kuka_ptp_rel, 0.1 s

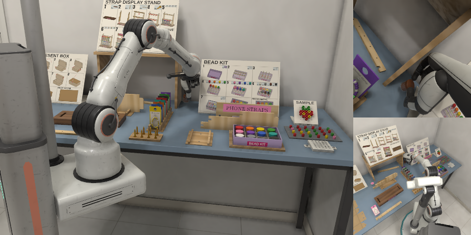R joints -23 37 82 57 31 -99, 740 415 71, 26 17 -95, 45 85 27, 13, tips 24 42 154, 25 89 156, 9 64 91, -14 60 82, -30 58 75. Torso joints 401. Base. Camera -269 -928 543, 54 77 -34, 82 -57 1

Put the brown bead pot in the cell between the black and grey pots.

PTP_REL {A1 0.46, A2 -1.05, A3 1.29, A4 0.60, A5 0.54, A6 -0.54}
GRIP(0.0)
